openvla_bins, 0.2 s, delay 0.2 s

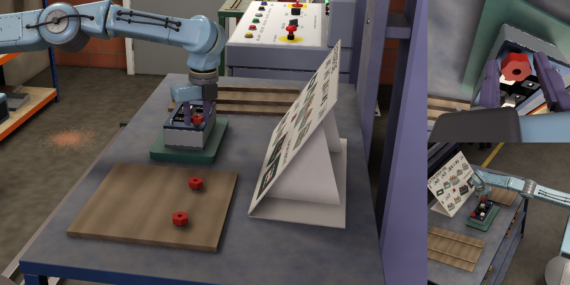R -23 -61 1333, 0 90 43, -90 19 -39, 37. Base. Camera 615, 0 -90 -43

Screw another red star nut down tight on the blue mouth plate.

123 127 130 128 54 93 131 128 128 128
